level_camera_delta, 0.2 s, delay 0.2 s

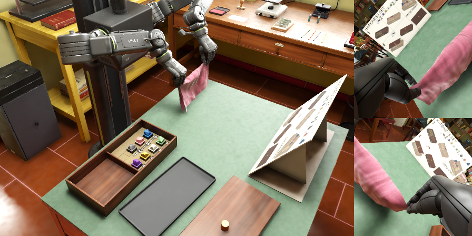R 5 676 1007, -1 100 0, 92 1 -39, 0, tips 9 35 105, 14 43 105, 5 37 53, -8 36 47, -18 35 43. L 127 676 1179, -1 100 1, -68 -1 73, 0, tips 13 -32 103, 14 -44 104, 6 -38 52, -9 -36 47, -18 -35 43. Base. Camera 1630, 0 64 77, 100 0 0

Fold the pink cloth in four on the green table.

R549565467505500512500t505517495i503486494m500500500r500500500l500500500 L547565467509500509500t501491497i501508497m500500500r500500500l501501501 B500500500
